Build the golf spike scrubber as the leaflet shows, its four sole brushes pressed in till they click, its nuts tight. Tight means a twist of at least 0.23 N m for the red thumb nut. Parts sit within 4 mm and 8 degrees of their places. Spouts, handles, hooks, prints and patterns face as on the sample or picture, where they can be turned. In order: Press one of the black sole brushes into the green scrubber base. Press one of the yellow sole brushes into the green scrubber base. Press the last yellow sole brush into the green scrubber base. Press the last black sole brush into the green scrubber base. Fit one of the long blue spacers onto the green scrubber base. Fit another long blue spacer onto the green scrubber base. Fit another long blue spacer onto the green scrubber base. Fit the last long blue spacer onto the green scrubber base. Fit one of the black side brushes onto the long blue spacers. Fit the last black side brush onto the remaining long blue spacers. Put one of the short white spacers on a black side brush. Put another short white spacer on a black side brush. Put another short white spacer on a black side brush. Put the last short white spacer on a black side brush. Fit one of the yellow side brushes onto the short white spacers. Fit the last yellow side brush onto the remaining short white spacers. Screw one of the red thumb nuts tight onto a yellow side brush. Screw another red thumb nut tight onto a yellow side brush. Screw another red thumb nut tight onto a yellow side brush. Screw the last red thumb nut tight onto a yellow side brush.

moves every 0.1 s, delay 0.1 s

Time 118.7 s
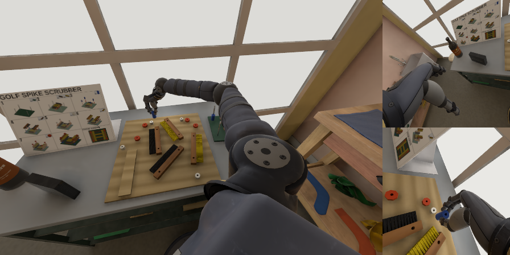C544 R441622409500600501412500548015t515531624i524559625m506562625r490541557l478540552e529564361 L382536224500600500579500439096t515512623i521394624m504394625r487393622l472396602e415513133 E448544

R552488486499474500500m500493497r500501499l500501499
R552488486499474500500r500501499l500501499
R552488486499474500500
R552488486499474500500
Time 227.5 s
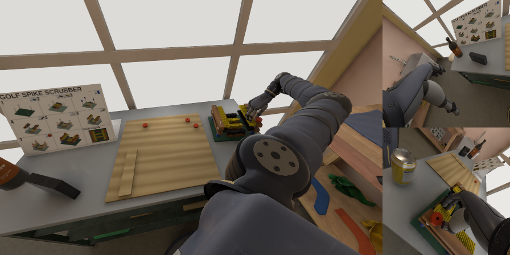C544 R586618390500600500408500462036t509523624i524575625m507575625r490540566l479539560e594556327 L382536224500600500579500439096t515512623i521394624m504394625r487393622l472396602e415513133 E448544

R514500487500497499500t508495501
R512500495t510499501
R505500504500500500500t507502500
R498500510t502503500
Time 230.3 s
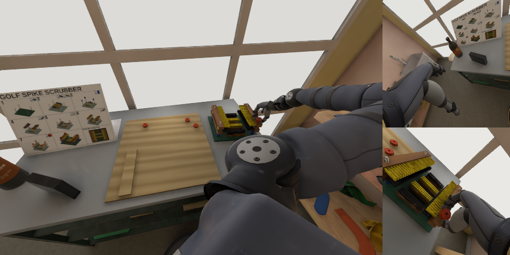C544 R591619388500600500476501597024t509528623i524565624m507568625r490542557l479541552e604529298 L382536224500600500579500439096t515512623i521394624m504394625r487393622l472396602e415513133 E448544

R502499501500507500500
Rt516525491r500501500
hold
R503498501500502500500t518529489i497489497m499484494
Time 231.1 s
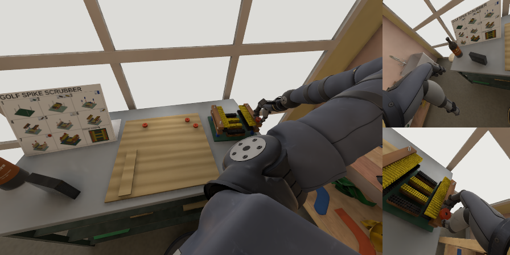C544 R591618388500600500496500600023t509528624i525566625m507567625r490543556l478542551e595516306 L382536224500600500579500439096t515512623i521394624m504394625r487393622l472396602e415513133 E448544

R500498500500514500500t518532486e443467549
R500499500500517500500
R500499500500520500500
R501499500500517500500t520532486
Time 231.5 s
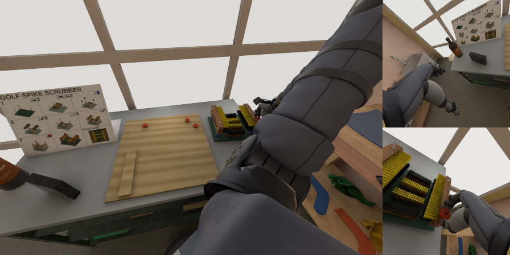C544 R591619388500600500515500599022t509529623i524565625m507566625r490543556l478542551e574504324 L382536224500600500579500439096t515512623i521394624m504394625r487393622l472396602e415513133 E448544

R501499500500510500500
hold
hold
hold
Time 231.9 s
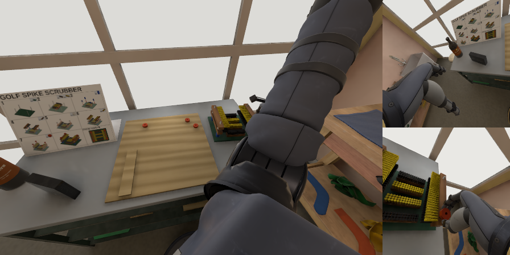C544 R591619388500600500529500596022t508529623i524565624m507567625r490543556l478542551e565502331 L382536224500600500579500439096t515512623i521394624m504394625r487393622l472396602e415513133 E448544

R501498500499494499500t512517495i498493498m499492497
R501498500500487500500t499500500i500499500m500499500
R501498500500487500500t500499500i500501500m500501500
R501497499500491500500t500498500i500503500m500503500
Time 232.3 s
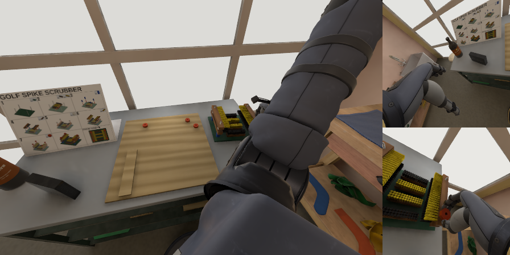C544 R591619388500600500519500598024t507527623i524566625m506567625r490543556l478542551e572503326 L382536224500600500579500439096t515512623i521394624m504394625r487393622l472396602e415513133 E448544

R501491499500495500500t501498500i500504500m500504500
R499484500t502492500i500508500m500508500r500499502l500499501
R499476500t505493500i499507500m500505500r500499504l501498505
R499471500t505495500i499503500l500499504
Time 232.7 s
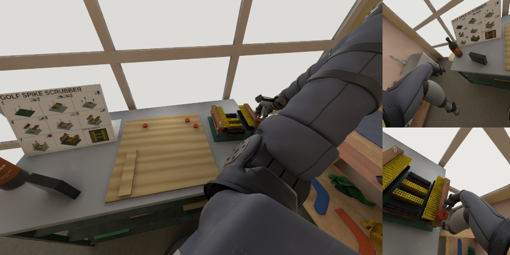C544 R591615388500600500510500600034t508523624i525571625m506572625r490542557l478541551e582504316 L382536224500600500579500439096t515512623i521394624m504394625r487393622l472396602e415513133 E448544

R501474499t504499500r500499506l501498504
R501482499t503500501l501499504
R499491500i500500501r500499504l501499504
Rr500500502
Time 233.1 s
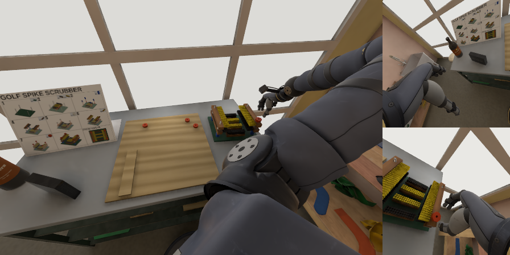C544 R591604388500600500510500599041t514518624i524574625m506575625r490541563l479539557e590506303 L382536224500600500579500439096t515512623i521394624m504394625r487393622l472396602e415513134 E448544

Rr500500502
hold
hold
R499501501
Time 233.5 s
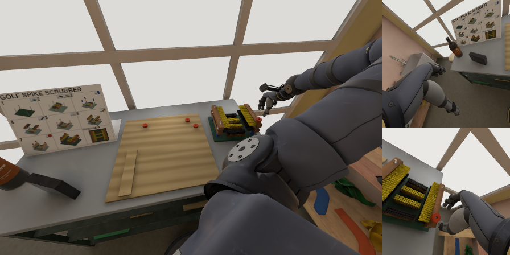C544 R591604388500600500510500599041t515518625i524575626m506575625r490541566l479539559e591506302 L382536224500600500579500439096t515512623i521394624m504394625r487393622l472396602e415513133 E448544

R495504504499498499500
R489509508497496499500e503509510
R484513513496495499500e507517513
R479515518496494499500e507522518
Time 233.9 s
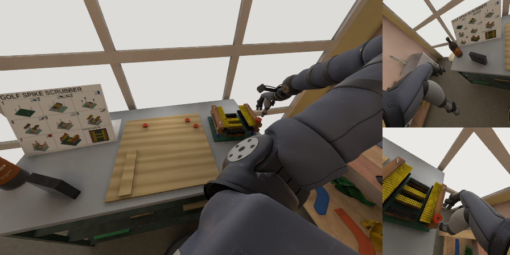C544 R589606390501600498507502600041t515518625i524575626m506575625r490541566l479539559e591507305 L382536224500600500579500439096t515512623i521394624m504394625r487393622l472396602e415513133 E448544

R474516522496493498500e506526522
R469516526497492497500e505530526
R464515531498492496500e503534529
R459512535499493495500e499539533
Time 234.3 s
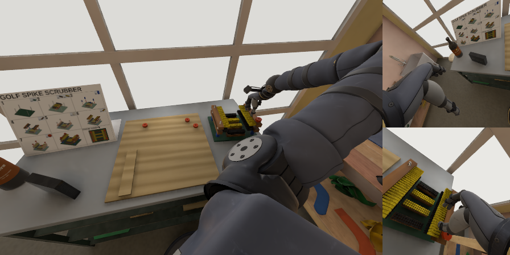C544 R578612399504600492497508600041t515518625i524575626m506575625r490541566l479539559e593518314 L382536224500600500579500439096t515512623i521394624m504394625r487393622l472396602e415513133 E448544

R454508537500495494500e494540534
R449503537501497495500e488539535
R443500532502500496500e482540537
R436498523501505498500e477536535
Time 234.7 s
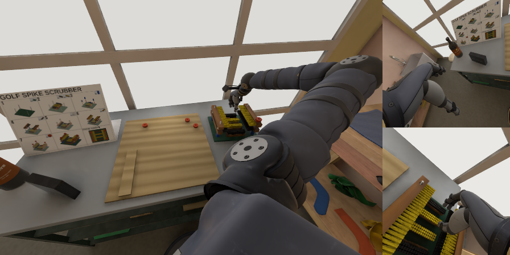C544 R558616414512599492490509599041t515518625i524575626m506575625r490541566l479539559e591536329 L382536224500600500579500439096t515512623i521394624m504394625r487393622l472396602e415513133 E448544

R431495514500509500500e471534535
R431492506501512500500e467533532
R433486502502514501500
R438483498503515502500
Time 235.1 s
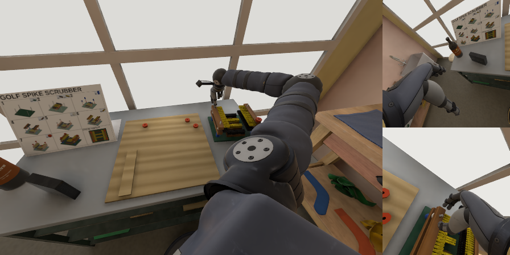C544 R529614422512599491502509600041t515518625i524575626m506575625r490541566l479539559e579551344 L382536224500600500579500439096t515512623i521394624m504394625r487393622l472396602e415513133 E448544

R445479496504515503500
R452478494504514504500
R459478493504514504500
R467480493504513503500e470513511
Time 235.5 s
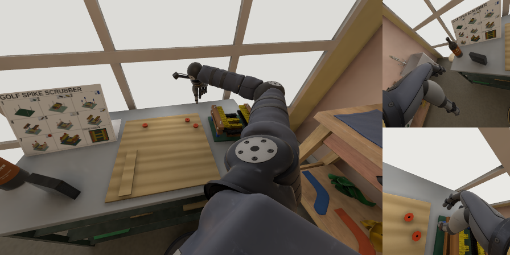C544 R504605420506600494524504597041t515518625i524575626m506575625r490541566l479539559e563561353 L382536224500600500579500439096t515512623i521394624m504394625r487393622l472396602e415513133 E448544

R474482493504510503500e475512508
R481487494502508502500
R488491496501505502500
R494495498501503501500
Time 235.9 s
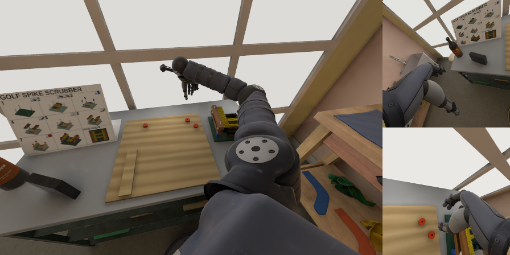C544 R492598418501600499539500592041t515518625i524575626m506575625r490541566l479539559e552565357 L382536224500600500579500439096t515512623i521394624m504394625r487393622l472396602e415513133 E448544

hold
hold
hold
R500504500
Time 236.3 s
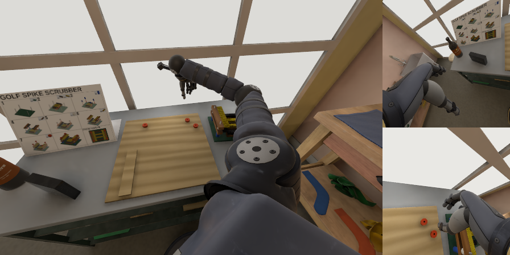C544 R490596417500600500542500591041t515518625i524575626m506575625r490541566l479539559e550566357 L382536224500600500579500439096t515512623i521394624m504394625r487393622l472396602e415513133 E448544

R500511500
R500527500
R500543500
R500552500
